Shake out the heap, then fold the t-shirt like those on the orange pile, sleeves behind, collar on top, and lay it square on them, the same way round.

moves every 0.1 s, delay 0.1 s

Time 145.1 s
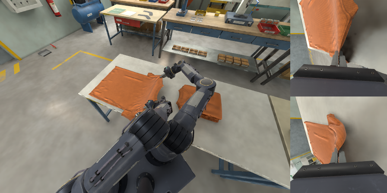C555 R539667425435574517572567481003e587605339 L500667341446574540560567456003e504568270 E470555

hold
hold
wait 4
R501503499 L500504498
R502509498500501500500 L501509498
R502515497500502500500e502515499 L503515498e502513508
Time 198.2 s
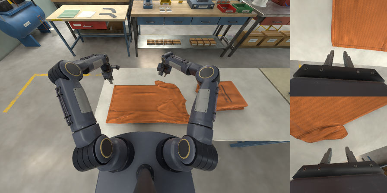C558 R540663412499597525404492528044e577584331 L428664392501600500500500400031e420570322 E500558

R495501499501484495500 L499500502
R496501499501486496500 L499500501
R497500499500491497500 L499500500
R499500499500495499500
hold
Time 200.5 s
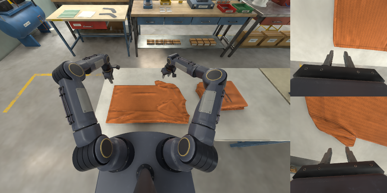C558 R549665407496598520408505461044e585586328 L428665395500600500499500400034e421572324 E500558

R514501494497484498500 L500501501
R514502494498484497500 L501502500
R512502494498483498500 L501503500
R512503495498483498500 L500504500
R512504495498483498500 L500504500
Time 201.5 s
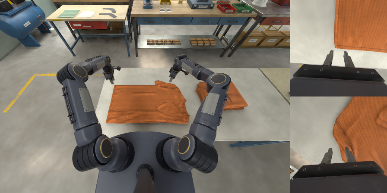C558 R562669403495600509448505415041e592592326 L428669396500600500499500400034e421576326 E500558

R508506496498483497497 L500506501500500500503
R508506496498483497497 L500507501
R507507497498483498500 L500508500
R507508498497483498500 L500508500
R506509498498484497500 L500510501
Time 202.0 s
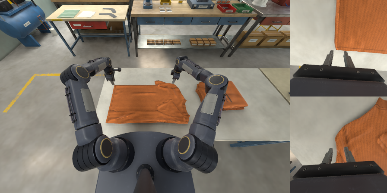C558 R567673402498600503482502402038e591595327 L428674397500600500499500400037e422580327 E500558

R505517498499488498500 L500517501
R504524498499492499500 L500524501
R503525499499496499500 L500525501
R502521499e496517503 L500520500
R501512499e498512501 L500511499
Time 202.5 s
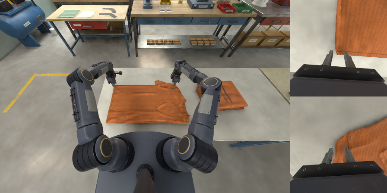C558 R569684401501600500500500400038e589601328 L428685398500600500499500400037e423587330 E500558

hold
hold
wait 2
R499500499 L500500499
R499501499 L500502499
R500502499 L500503499
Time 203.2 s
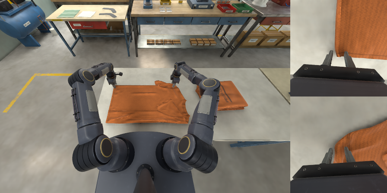C558 R569686401501600500499500400038e589604329 L428687399500600500499500400037e423589330 E500558

R500502499 L500502499
R500502498 L500501499
R500502498 L500502498
R500502499 L500502498
R500502499 L500502499
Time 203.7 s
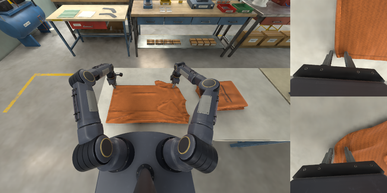C558 R569688401501600500499500400038e589605329 L428689399500600500499500400036e423590331 E500558

R500502499 L500503499
R500502499
R500502499
R500502499
hold
R500502499
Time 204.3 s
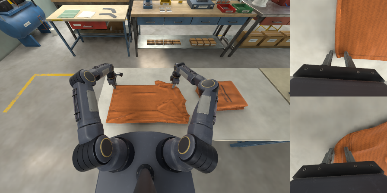C558 R569689402501600500499500400038e588606329 L428689399500600500499500400037e423591331 E500558

L500502498
hold
R500502499501500500495 L500502498501500500495
R500502498
R500502497501500500490 L500503496500500500491
R500502496 L500502495
R500501495500500500492 L500502496500500500491
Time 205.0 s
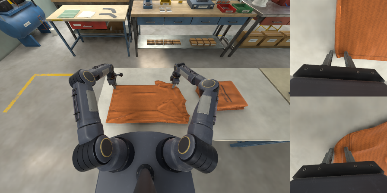C558 R569689401500600500499500400031e589605329 L428689398500600500499500400031e423590331 E500558

R500502495 L500502496
R500502496500500500494 L500502496500500500494
R500502495 L500502495
R500502496500500500496 L500502496500500500496
R500501496 L500502495
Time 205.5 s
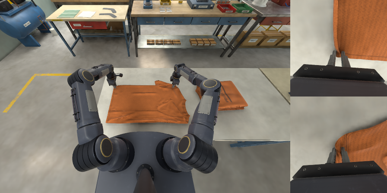C558 R569689400500600500499500400017e590604328 L428689397499600500499500400017e422589330 E500558

R500502496501500500494 L500502495500500500494
R500502495501500500494 L500503494500500500494
R500501494 L500503495
L500502495
R500502497
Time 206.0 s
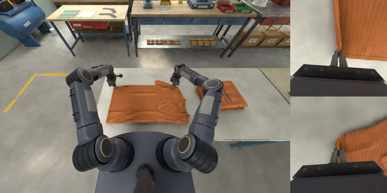C558 R569689398501600501499501400005e592603327 L428689396499600500499500400005e422587330 E500558

hold
hold
L500503498
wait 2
R500497498499499500500 L500498497
R500491496499499501500 L499492495500499499500
R499483495501500501500 L500486494502499499495
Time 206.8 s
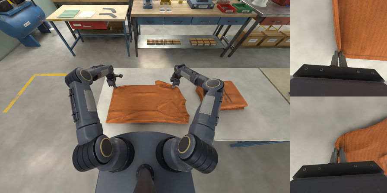C558 R569689397500600500500500400005e593603327 L428688395499600500499500400004e421586329 E500558

R500478493504500500500 L500481493504500500500
R500477490505500500500 L500480491505500500500
R500479488505500500500 L500483490505500500500
R500481486505500500500 L500485488505500500500
R500484485505500500500 L500486486505500500500
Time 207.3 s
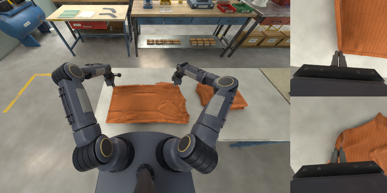C558 R569678393500600507500507400005e599592322 L428680391500600507500507400003e418575324 E500558

R500486482506500500500e515484484 L499488484506500500500
R500489480506500500500 L500490483506500499500
R500491479505500501500 L500492481505500500500
R500492478505500501500 L499494480505500500500
R500494478506500500500 L500495480506500500500
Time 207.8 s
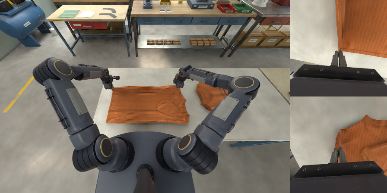C558 R569671382500598518500518402005e607582312 L428674381500598518500518402003e416563316 E500558

R500496478505500500500 L500496481506500500500
R500499477505500500500 L501499481505500500500
R500503477505500500500e507491486 L500503480505500500500
R500506478505500500500e507495488 L499505481505500500500
R500507479505500500500 L500506482505500500500
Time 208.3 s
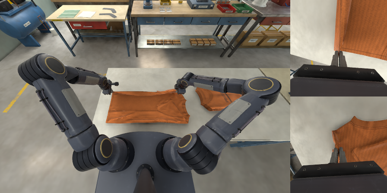C558 R569671371500596528500528404005e611573303 L428674371500596529500529404003e417554310 E500558

R500509479505500500500 L500508482505500500500
R500511480505500500500 L500510482505500500500
R500514482504500500500 L500512484505500500500
R499516484504500500500 L500513486504500500500
R499517486504500500500 L500514488503500500500
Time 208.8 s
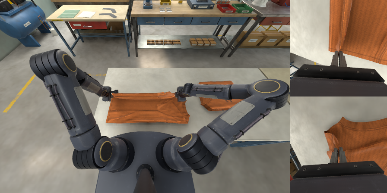C558 R570676361500593536500536407005e614572299 L428679363500593537500537407003e428551312 E500558

R500518488503500500500 L500515489504500500500
R500515492502500500500 L500512492
R500511494502500500500 L499509495502500501500
hold
R499501498
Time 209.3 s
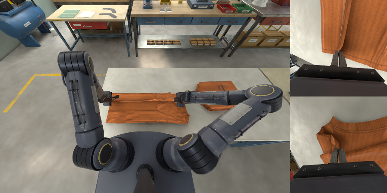C558 R569685356500591541500541409005e618579298 L428686359500591542500542409003e440556320 E500558

L500500499
hold
R500499500
hold
hold
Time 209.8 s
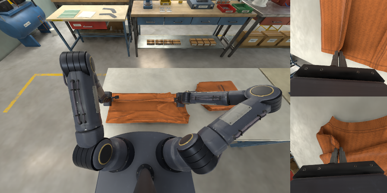C558 R569686356500591541500541409005e618580299 L428686358500591542500542409003e441557320 E500558

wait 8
R500499499501500500515 L499500499500500500517
hold
L500499499
hold
hold
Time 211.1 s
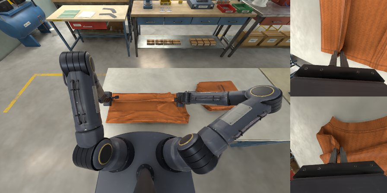C558 R569685356500591542500542409016e618580298 L428686358500591542500542409017e440557320 E500558

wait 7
L499500499
hold
L499500499
hold
hold
R499495496500500500503 L499496497501500500503
R499489493500500500510 L500491494501500500510
R500481491e499483490 L500484491
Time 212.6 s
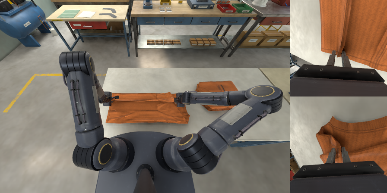C558 R569685356500591542500542409020e618580298 L428686358500591542500542409020e440556320 E500558

R500477491499500500512e496477489 L500480490499500499512
R499477494493500500500e487470496 L500478490495500499500
R497479500488500500504e481472503 L500477491492500500514
R494480507486500500500 L500476493491500500500
R491481510486500500500 L500474494490500500515
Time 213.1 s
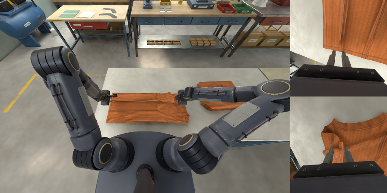C558 R569674353500594533500533406033e613566295 L428675353500593536500536407020e431546308 E500558

R489483513486500500500 L500474495491500500500
R489487516487500500500 L502476495492500500500
R489489518489500500500 L503479496492500500500
R489490519490500500503 L502481496493500500500
R491493516492500500500 L502485497495501499500
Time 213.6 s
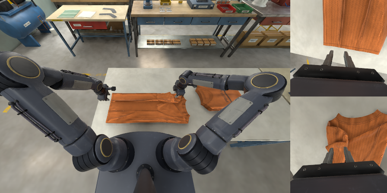C558 R564665361500600509500509400033e607567304 L429662351500598520500520402035e415542293 E500558

R494496511495500500500 L502489498496501499500
R497498505498500500500 L501494498
hold
R500499499500500500500
hold
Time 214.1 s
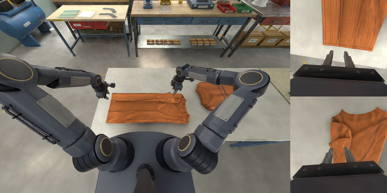C558 R561663366500600500500500400036e604571310 L430657350501599514499514401035e414541291 E500558

hold
hold
R499499500500504500500
R499499501500509500500
R498500502500513500500
R497500503500517500500
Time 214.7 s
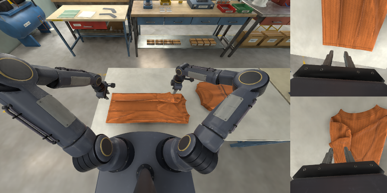C558 R560663367500600499493499400036e603571310 L430657350501599514499514401035e414541291 E500558

R497501503500519500500
R497501503501518500500e497502504
R497502503501518500500
R497503502500518500497
R497503502500519500500
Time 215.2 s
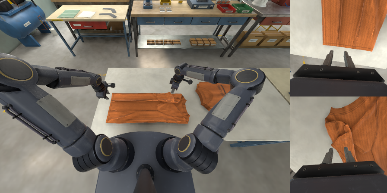C558 R559664369500600500460500408036e601571312 L430657350501599514499514401035e414541291 E500558

R497503503500518500500
R498504503500518500500
R498505502500518500500
R497505502500518500500
R497506503500519500500e496505506
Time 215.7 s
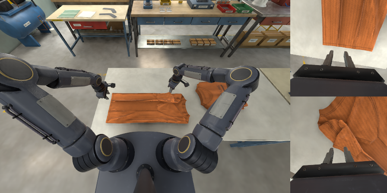C558 R557667371500600500431500428033e597571315 L430657350501599514499514401035e414541291 E500558

R498507503500519500500
R498507502500518500500
R498508502501518500500
R498509502501518500500
R498509502500518500500
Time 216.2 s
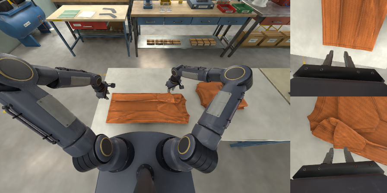C558 R556671373500600500410500457033e595572317 L430657350501599514499514401035e414541291 E500558

R498511503500519500500
R498517502500519500500
R498522501500517500500e495513509
R498522501500514500500e497516509
R499520501500511500500
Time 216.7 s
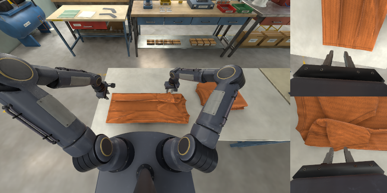C558 R555680374500600500400500490033e591576321 L430657350501599514499514401035e414541291 E500558

R500512500
R500503499501501500497
L500499499
hold
R500500499500500500496
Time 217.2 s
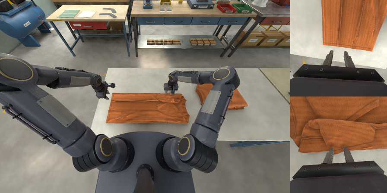C558 R555685375500600500400500500033e590579323 L430657350501599514499514401035e414541291 E500558

hold
R500499499500500500503
hold
hold
hold
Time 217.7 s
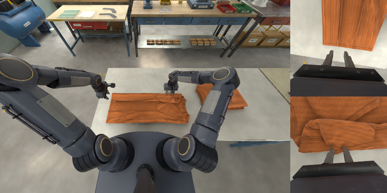C558 R555685375500600500400500500031e590579323 L430657350501599514499514401035e414541291 E500558

R500500499
R500501499
R500502499
hold
R500501500
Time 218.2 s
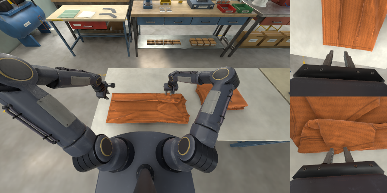C558 R555686375500600500400500500032e590580323 L430657350501599514499514401035e414541291 E500558

R500501500
R500502499
hold
R501501499
R501501499
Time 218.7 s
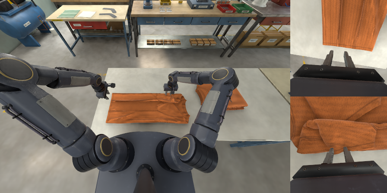C558 R555687375500600500400500500032e590580324 L430657350501599514499514401035e414541291 E500558

R500501499
R500501499
hold
hold
hold
R500501499500500500494
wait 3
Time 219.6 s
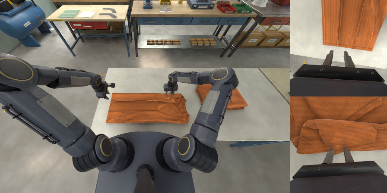C558 R555687375500600500400500500027e590581324 L430657350501599514499514401035e414541291 E500558

hold
R500501499
R500501499500500500496
hold
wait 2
R500501499500500500494
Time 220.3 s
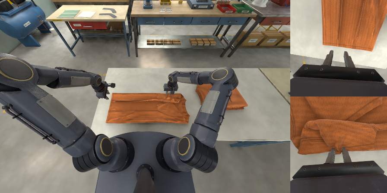C558 R555688375500600500400500500023e590581324 L430657350501599514499514401035e414541291 E500558

hold
hold
hold
R499502498500500500495
hold
R499501499
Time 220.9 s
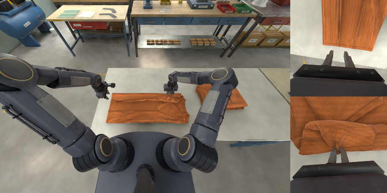C558 R555688375501600500400501500013e590581324 L430657350501599514499514401035e414541291 E500558

hold
R499501498500500501494
R500501498500500501494
hold
hold
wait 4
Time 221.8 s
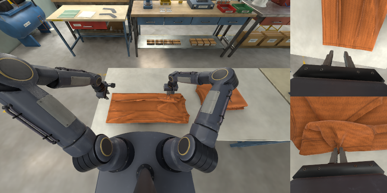C558 R555688375500600500400500500007e590581324 L430657350501599514499514401035e414541291 E500558

hold
hold
hold
hold
hold
hold
hold
hold
hold
hold
hold
hold
R499502499
hold
R500501498
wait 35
R500498498501500500500
R500495497
R500491497501500500500
R500487497502500500500
R500485496503500500500
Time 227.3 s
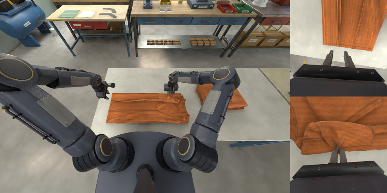C558 R555686374500600501400500500006e591579323 L430657350501599514499514401035e414541291 E500558

R500486497
R501488497502500500500
R500492497
R501495498
R500498499
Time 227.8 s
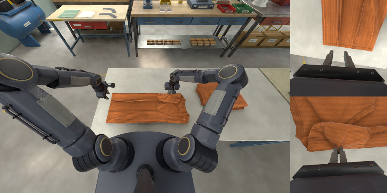C558 R555679373500600505400500500006e591572320 L430657350501599514499514401035e414541291 E500558

hold
hold
R500495497501500500500
R501491494502500500500
R501486490503500500500
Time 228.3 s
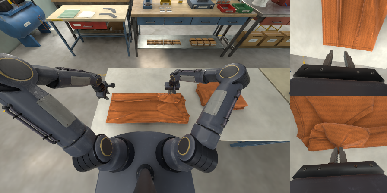C558 R555678372500600506400500500006e591571319 L430657350501599514499514401035e414541291 E500558

R501484486503500500500
R501484484504500500500
R502485483504500500500
R501487481505500500500e504483484
R500491480505500500500
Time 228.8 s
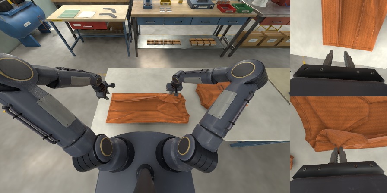C558 R556670365500599512400500500006e593561311 L430657350501599514499514401035e414541291 E500558

R500492479505500500500
R501493479505500500500
R501495479505500500500
R500496478506500500500
R500499478505500500500
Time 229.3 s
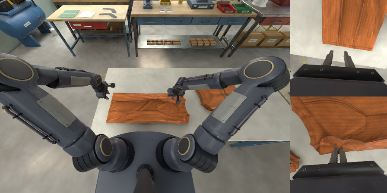C558 R556666353500597524400500500006e593552303 L430657350501599514499514401035e414541291 E500558

R501502478504500500500
R501505479504500500490
R501507479504500500500e501500499
R501509479504500499500e506506502
R500511480504500499500e510511504
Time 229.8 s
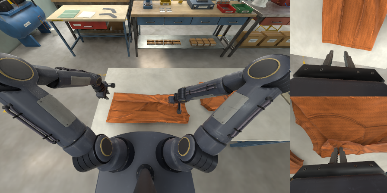C558 R556669342500595532400500500006e591547299 L430657350501599514499514401035e414541291 E500558

R500512482504500500500e513515506
R500513482504500500500e516519508
R500515483504500500500e517523510
R500516485503500500500
R500517486503500500500
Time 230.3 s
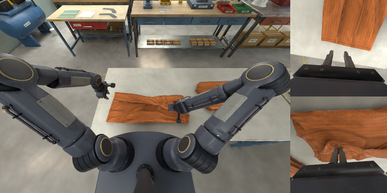C558 R556676332501592538400501500005e598556302 L430657350501599514499514401035e414541291 E500558

R500517488503500500500
R500514491502500500500
R500510493501500500500
R500505495501500500500
hold
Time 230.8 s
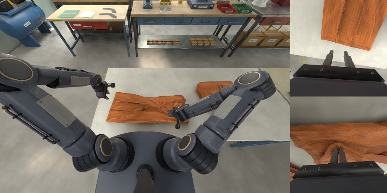C558 R556684327500591542400500500005e605570307 L430657350501599514499514401035e414541291 E500558

hold
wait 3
R499497503499500500500 L501501502
R498492508498500500500 L502502506499500500495
R497488513497500500500 L503504509498499500500
R496485516496500500500 L504506512498499500491
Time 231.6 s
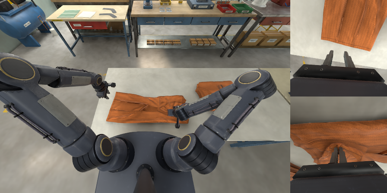C558 R556682329500591541400500500005e604568307 L430658352501599514499514401035e414542293 E500558

R495483518496500500500 L505507513498500501500
R495482518496500500500 L505507513498500501496
R497483518496500500500 L504508512498500500500
R497483518496500500500 L504509512498500500497
R498484518496500500500e481482495 L504510513498500500500
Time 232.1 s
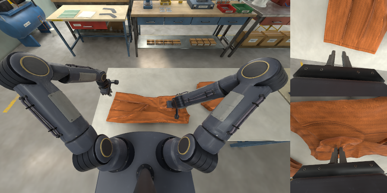C558 R554674339500594534400500500005e593552304 L432662359500600509500509400022e416547301 E500558

R498484519496500500500 L505511514498500500497
R498483518496500500500 L505512514498500500500
R499483518495500500500 L505513515498500500497
R499483517495500501500 L504514515498500500500
R499483517495500501500 L504515515498500500497
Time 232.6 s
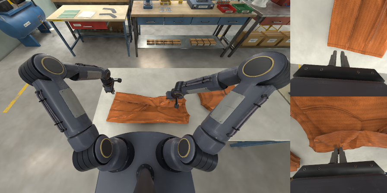C558 R553665350501597526400501500005e587547301 L435669367500600505500505400013e417555311 E500558

R500484518495500500500 L504516514
R499485519495500500500 L504516512499500500500
R499487520495500500500 L503514509498500500500
R499488521495500500500 L503513506498500500500
R500490521495500500500 L502512503
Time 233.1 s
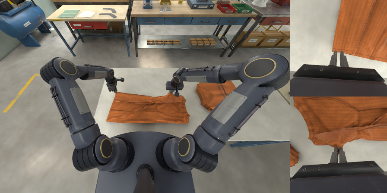C558 R552656361500599516400500500005e590550302 L437678374500600501500501400009e419565319 E500558

R500491521495500500500 L501510501500500501497
R499492522495500500500 L501509501
R499493524495500500500 L501508501501500500491
R499494524496500499500 L501508500
R500495522496500499500 L501507499
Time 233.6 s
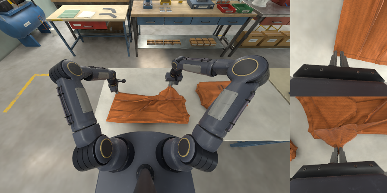C558 R552652372499600507400499500005e588557311 L438683376499600500500500400009e421570323 E500558

R500496518496500500500 L500505499
R500498513 L500503499
R500499506499500500500 L500501499
hold
hold
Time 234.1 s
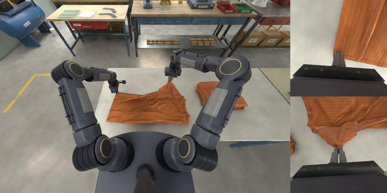C558 R551650383500600500400500500005e584562317 L438687376500600500500500400000e421572323 E500558

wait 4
L500500499
L500501499
L500501499
L500501499
L500501499
